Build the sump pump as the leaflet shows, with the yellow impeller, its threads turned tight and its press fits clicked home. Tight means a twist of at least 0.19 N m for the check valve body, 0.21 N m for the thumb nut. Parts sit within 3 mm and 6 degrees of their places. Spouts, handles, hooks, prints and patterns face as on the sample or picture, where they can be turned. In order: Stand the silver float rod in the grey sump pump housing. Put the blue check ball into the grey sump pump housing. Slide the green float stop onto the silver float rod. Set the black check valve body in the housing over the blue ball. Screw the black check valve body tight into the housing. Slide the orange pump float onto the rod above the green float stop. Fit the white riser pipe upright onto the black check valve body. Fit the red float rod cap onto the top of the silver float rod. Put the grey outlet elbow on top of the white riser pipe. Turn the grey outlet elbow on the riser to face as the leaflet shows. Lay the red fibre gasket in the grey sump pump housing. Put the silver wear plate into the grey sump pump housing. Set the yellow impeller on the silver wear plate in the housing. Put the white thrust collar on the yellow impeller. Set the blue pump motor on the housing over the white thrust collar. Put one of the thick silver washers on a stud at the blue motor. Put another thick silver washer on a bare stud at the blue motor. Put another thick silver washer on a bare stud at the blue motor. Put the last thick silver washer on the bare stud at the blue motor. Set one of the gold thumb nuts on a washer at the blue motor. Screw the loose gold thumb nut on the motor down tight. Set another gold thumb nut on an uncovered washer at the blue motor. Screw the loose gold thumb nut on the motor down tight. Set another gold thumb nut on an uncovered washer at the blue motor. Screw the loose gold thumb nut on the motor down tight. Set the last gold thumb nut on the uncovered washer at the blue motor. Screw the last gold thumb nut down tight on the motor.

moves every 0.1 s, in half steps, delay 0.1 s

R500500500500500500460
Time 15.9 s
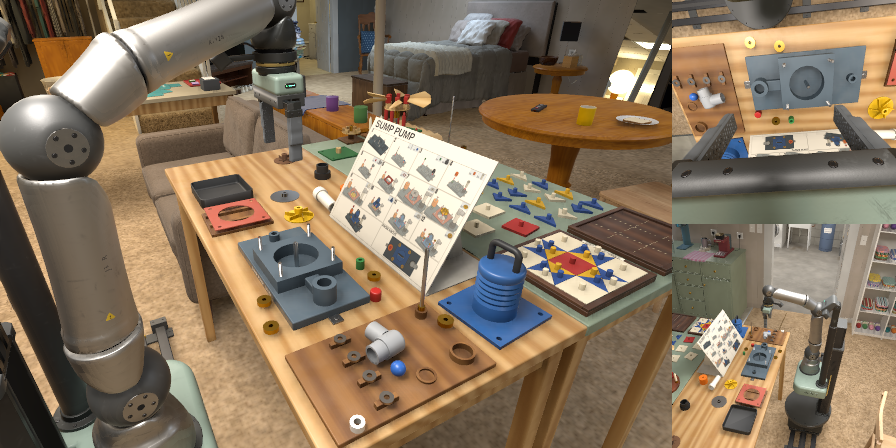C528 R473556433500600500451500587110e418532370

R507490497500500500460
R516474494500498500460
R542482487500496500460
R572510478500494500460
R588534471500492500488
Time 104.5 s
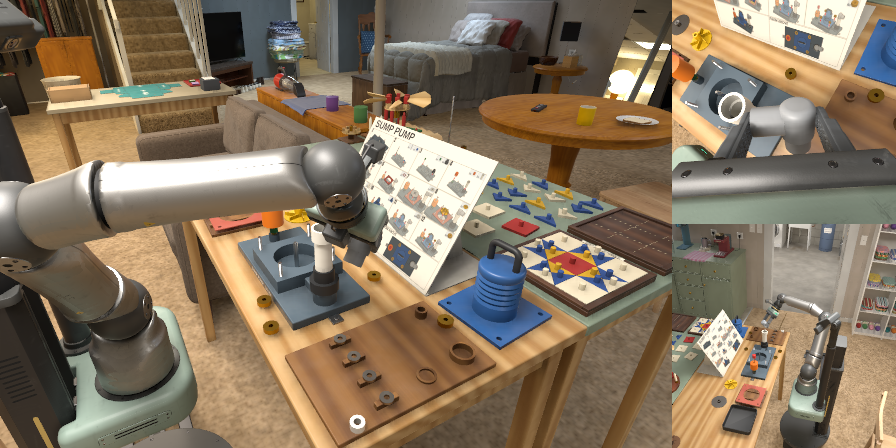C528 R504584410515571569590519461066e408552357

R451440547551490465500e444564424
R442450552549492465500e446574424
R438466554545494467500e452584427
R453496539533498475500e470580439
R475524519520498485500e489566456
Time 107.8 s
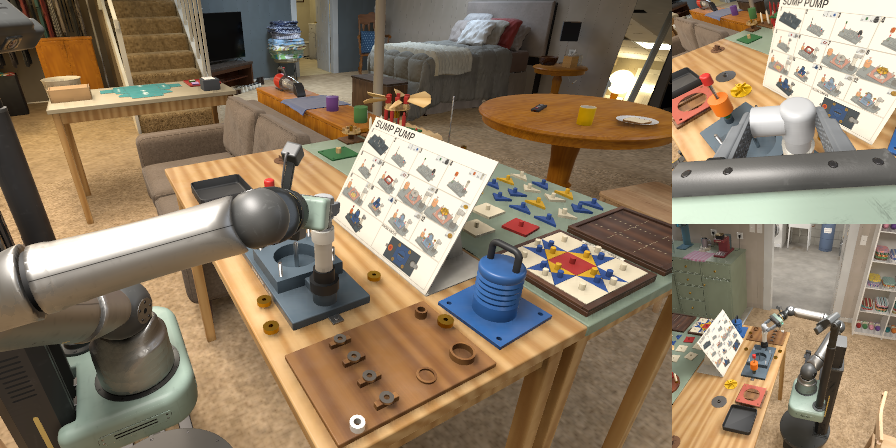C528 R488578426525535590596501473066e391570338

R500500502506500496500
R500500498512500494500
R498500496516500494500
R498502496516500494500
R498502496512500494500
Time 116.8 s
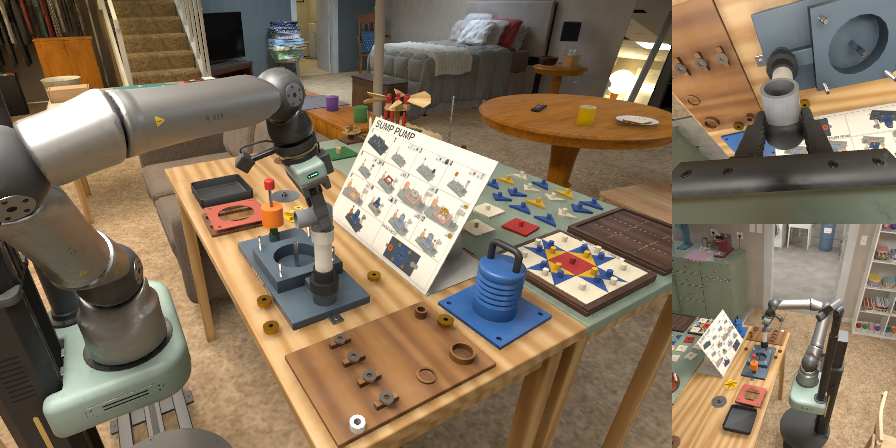C528 R490585422524597511457500590037e411535354

R500500500500438500500
R500500500500438500500e547556467
R500502500500436500500
R500500500500436500500
R500500500500436500500
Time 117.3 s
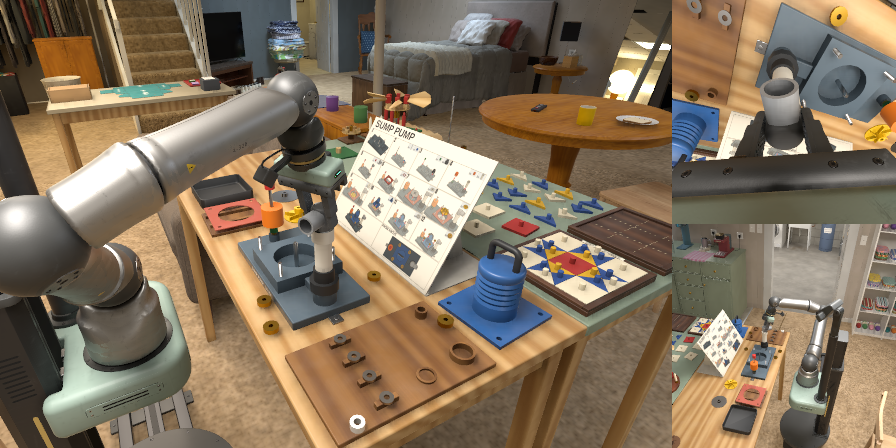C528 R490585422513596523413500550037e423550344

R500500500500436500500
R500500500500436500500e552544498
R500502500500436500500
R500502500498436500500e532512511
R500500500498438500500e515488518
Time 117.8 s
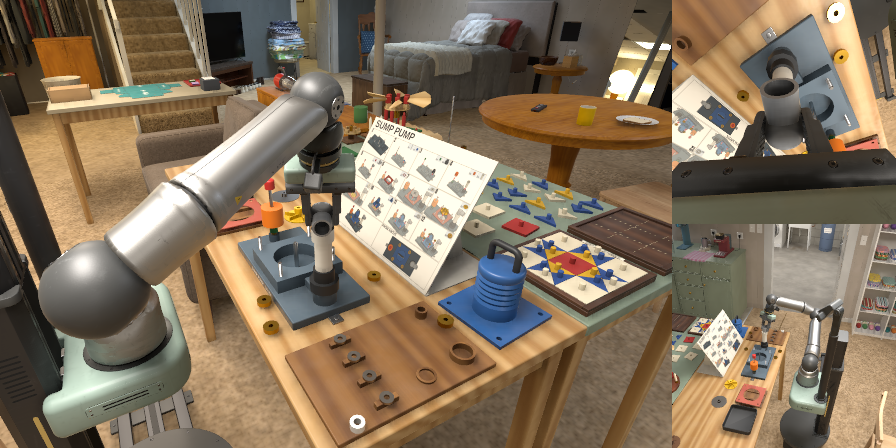C528 R491585422498596526400500490037e437563342

R500500500500442500500e505478518
R500500500500450500500e501476518
R498500500500470500500
R500500500e498494504
hold
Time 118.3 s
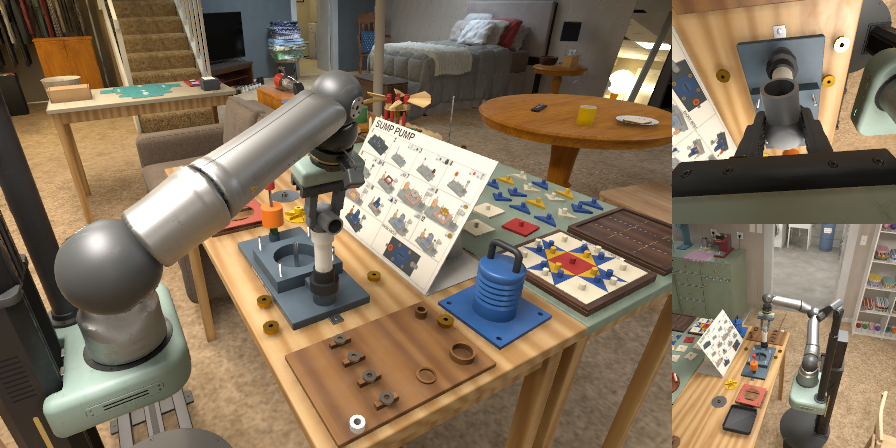C528 R490585422487597523413500450037e439559346

hold
R500506500498502500500
R500510502
R500516502498500500500
R500522502498500500500
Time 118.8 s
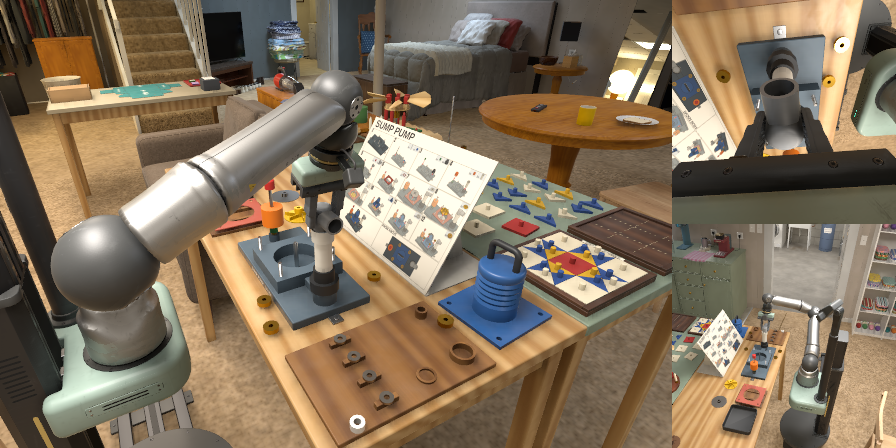C528 R490586422488597522413500451037e439558347

R500528502
R500532502496500500500
hold
hold
R500516500498500500500
R500502500
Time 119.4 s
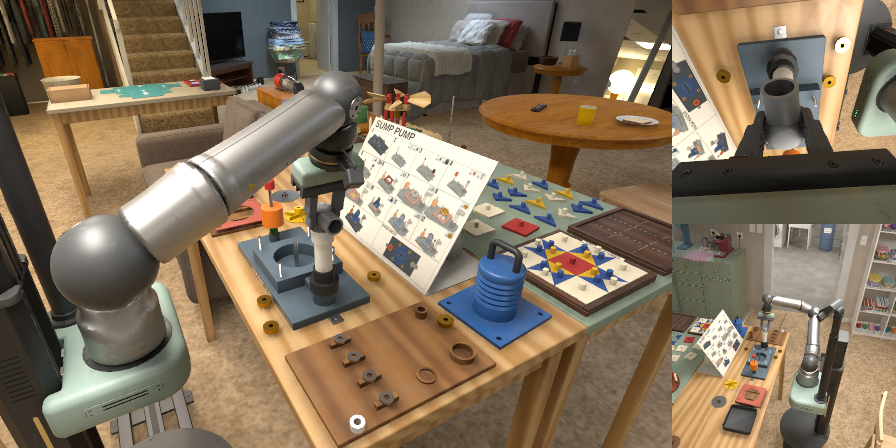C528 R491586422488597522413500451037e439558347

R500498500500500500500
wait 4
R500496500
hold
hold
R500496500500500500511
hold
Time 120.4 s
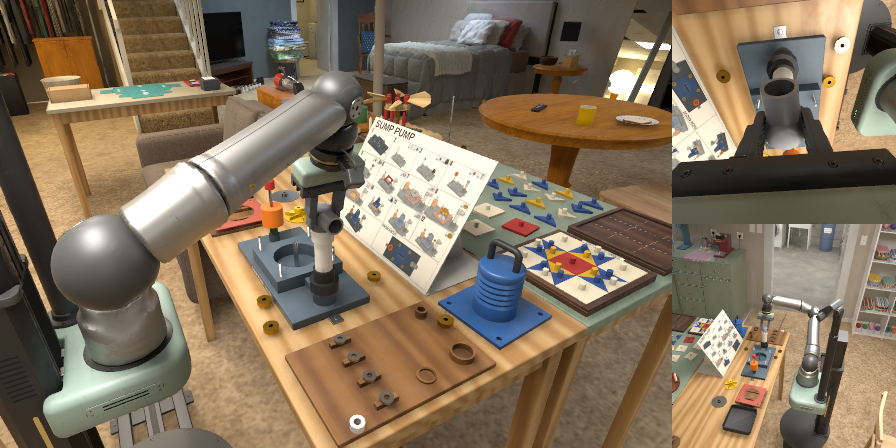C528 R491586422488597522413500451037e438557347

hold
hold
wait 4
R500502500
hold
hold
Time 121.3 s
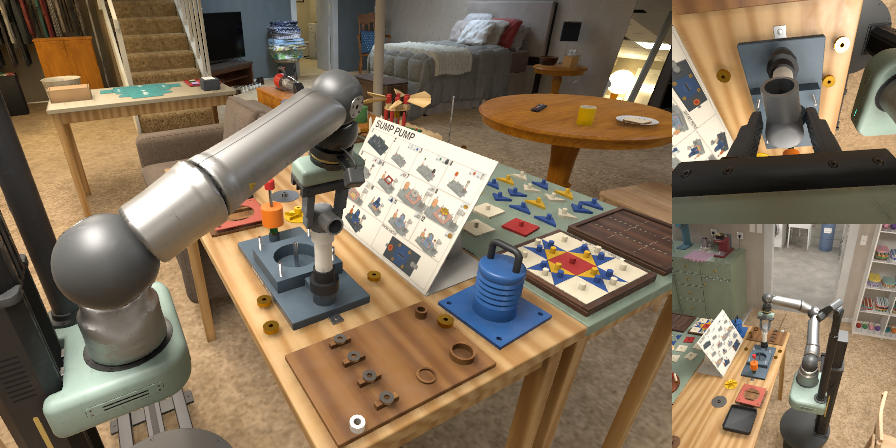C528 R491585422488597522413500451048e438557347

hold
R498474502
R492448508498500500500e479450525
R475438529496500498500e471436535
R454442551496502498500
R442462564496502498500
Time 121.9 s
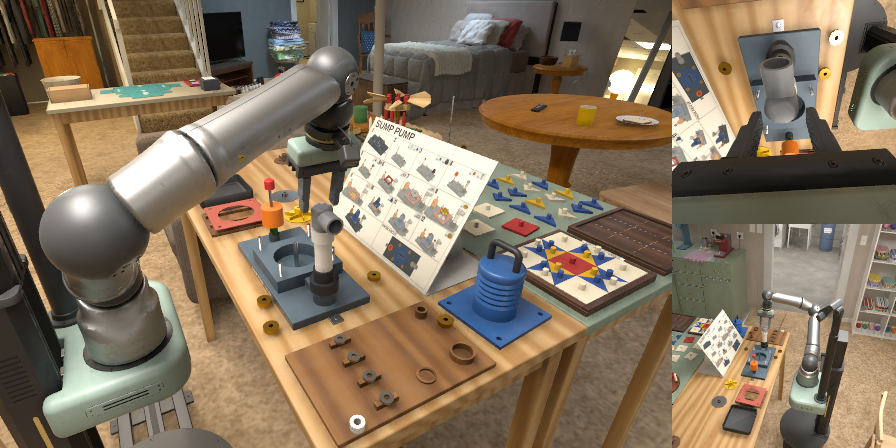C528 R488576425488597521413500451048e435549352

R432484574496500498500
R430502578496500498500
R430512578496500498500
R430520578496500498500
R432524576494502498500
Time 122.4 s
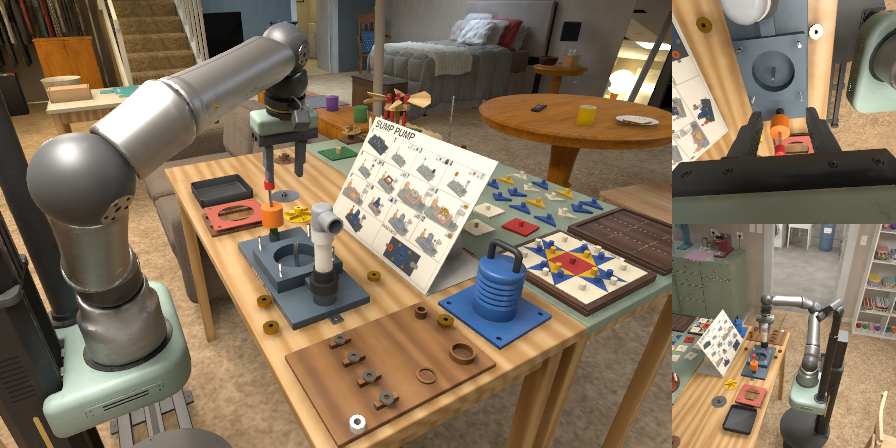C528 R470573445491598517412500452048e431539360

R432528576494502498500
R434532576496500498500
R434534574496500498500e507474548
R434536572494500498500e506474556
R434540572494500498500e496468564
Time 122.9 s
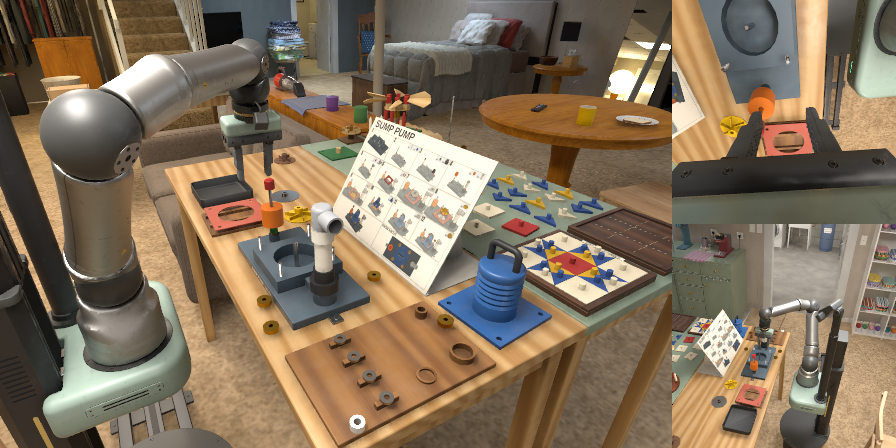C528 R451581466493599511412500453048e430530373

R434542572496502498500e484464572
R436544572496502496500
R438546570496500496500
R438550568496500498500
R440552568496500498500e445466594
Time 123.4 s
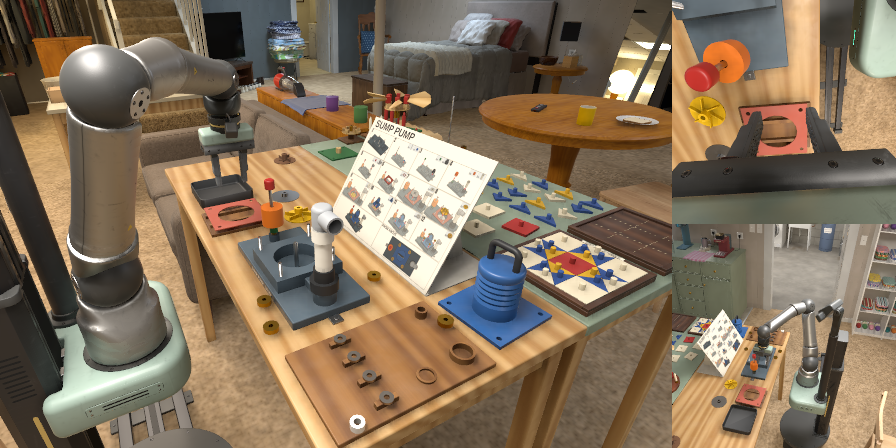C528 R433593486497600506412500453048e425520393

R442554566496500498500e415466602
R444554560496500498500e383472605
R457548547e351484600
R469538537500502498500e347498590
R479540531e376514582
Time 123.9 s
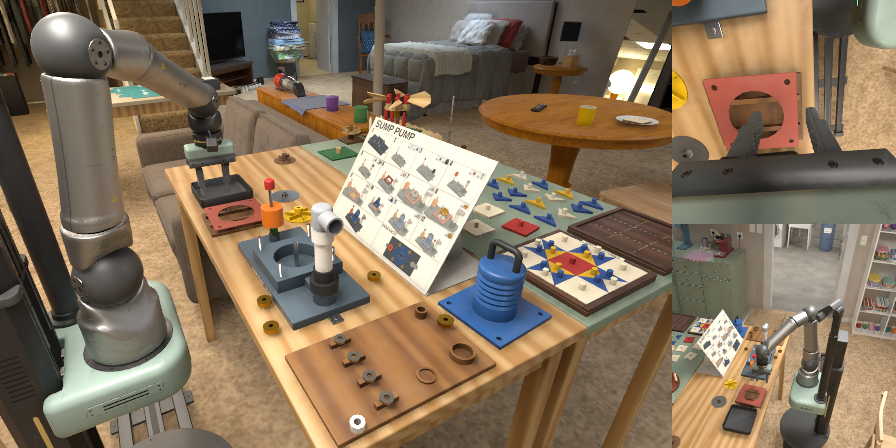C528 R418607502499600502412500453048e398512420

R473534531500498498500e414520564
R481544523498500500500e446520558
R483552520498500500500e460520553
R490538512
R496514504
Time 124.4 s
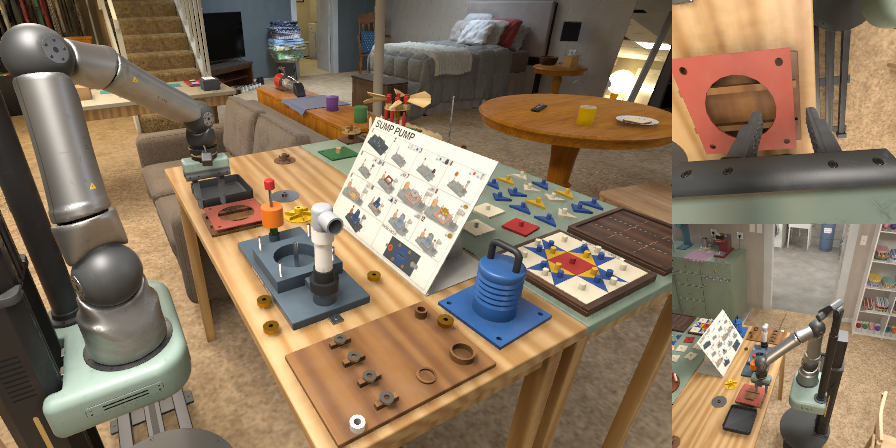C528 R412619509500600500411500454048e374517439

hold
R500500500
R502502500500500500489
R500512500e504500506
R500528500e502504514
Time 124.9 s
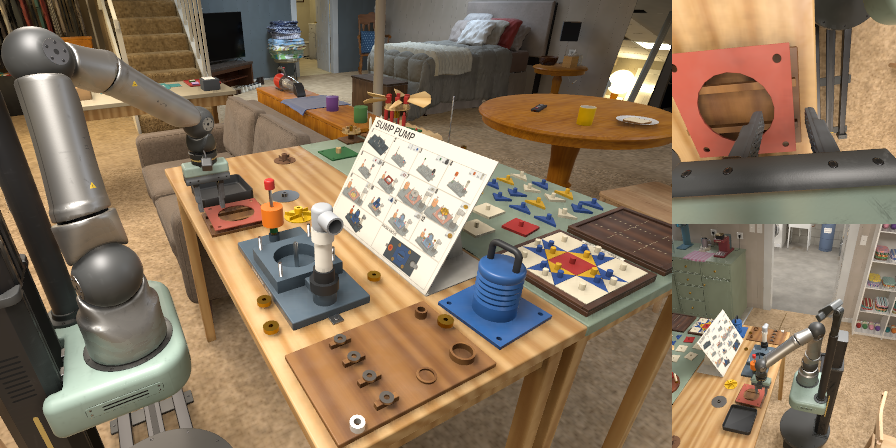C528 R411621510500600500411500454037e373518441

R502536500
R500534500
R500520500
hold
hold
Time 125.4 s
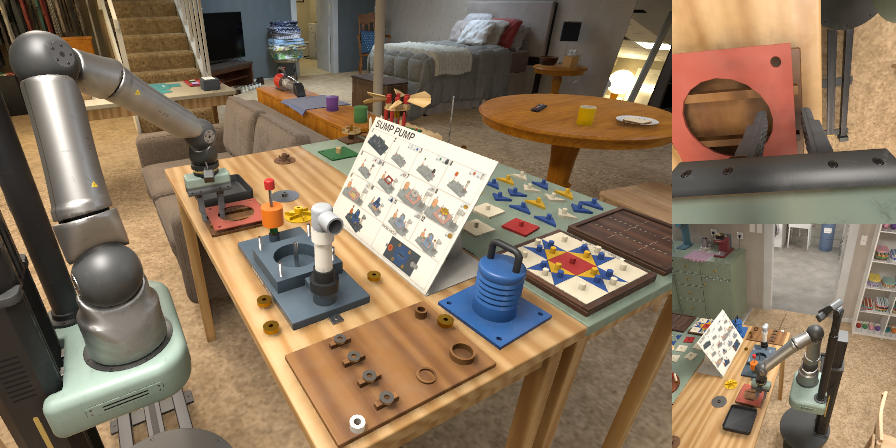C528 R411629510500600500411500454037e372520446

hold
R500500500500500500482
hold
hold
hold
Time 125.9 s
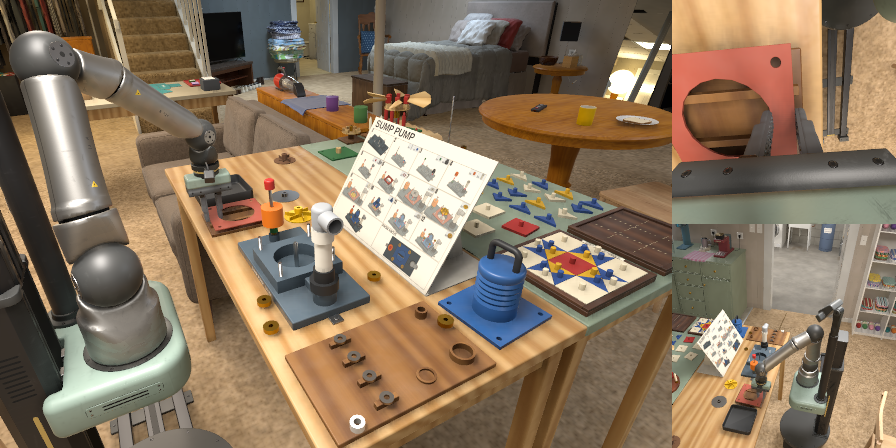C528 R412629510500600500411500454024e372520446

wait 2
R500476500
R500446500
R500418498
R502404496
R508406486e564476430
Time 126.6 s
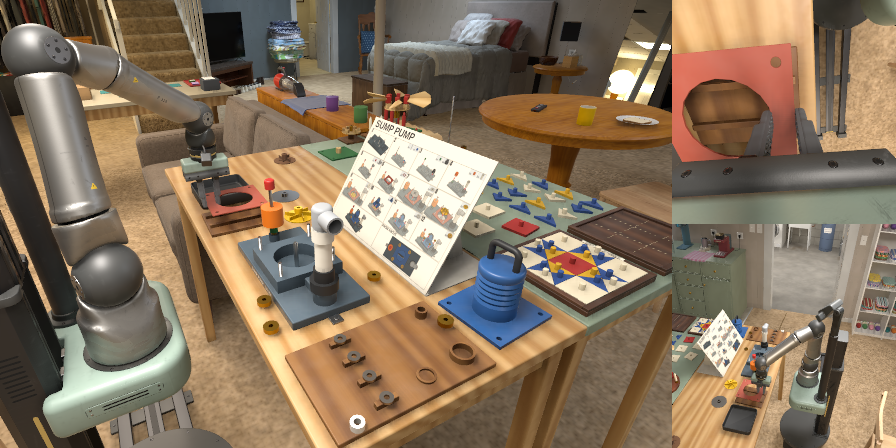C528 R411615510500600500411500454024e375517438

R517418476e598478421
R525428465e639488414
R533436455e651504412
R542438447500498500500e633518414
R546444437
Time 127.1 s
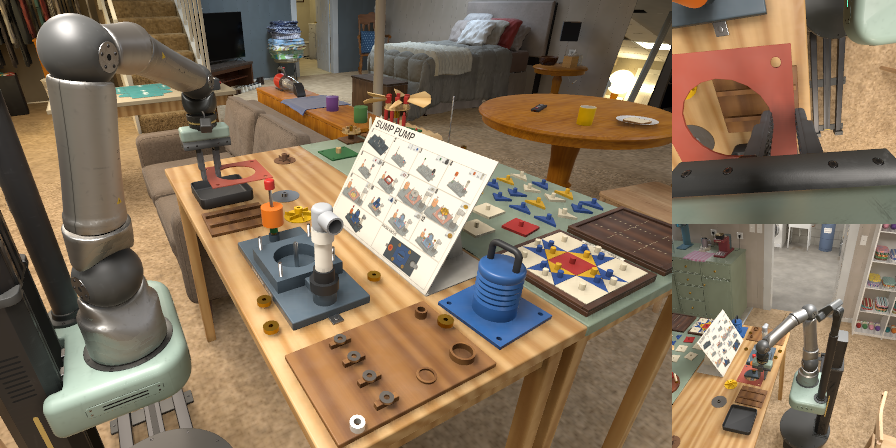C528 R418594501500600500411500454024e406513416

R554448430
R556456422
R558466418e542532417
R561476416498498500500e530532419
R561486416e524536423
